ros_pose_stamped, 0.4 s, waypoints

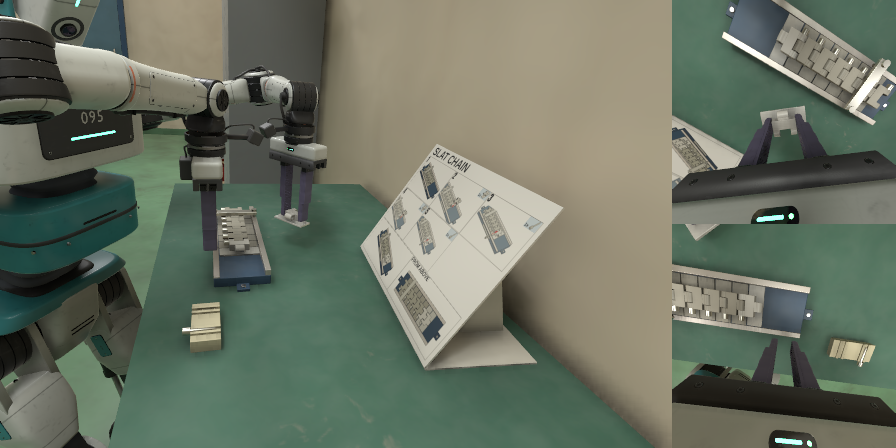R 363 20 84, 0 1 -100, 52 -85 -1, 24. L 454 233 84, 0 0 -100, -93 37 0, 41. Base. Camera 743 -598 418, -20 91 -37, 96 25 9
right_pose: {position: {x: 0.3633, y: 0.0198, z: 0.0842}, orientation: {x: -0.963, y: -0.270, z: -0.003, w: 0.004}}
right_gripper: {position: 0.0244}
left_pose: {position: {x: 0.4537, y: 0.2329, z: 0.0840}, orientation: {x: 0.562, y: -0.827, z: -0.001, w: 0.001}}
left_gripper: {position: 0.0413}
base: {forward: 0.0000, left: 0.0000, turn_left: 0.000}

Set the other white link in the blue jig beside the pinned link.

right_pose: {position: {x: 0.3934, y: -0.0718, z: 0.0852}, orientation: {x: -0.964, y: -0.266, z: -0.002, w: 0.000}}
left_pose: {position: {x: 0.4192, y: 0.1513, z: 0.0830}, orientation: {x: 0.751, y: -0.660, z: 0.001, w: 0.002}}
left_gripper: {position: 0.0315}
base: {forward: -0.0001, left: 0.0000, turn_left: 0.000}
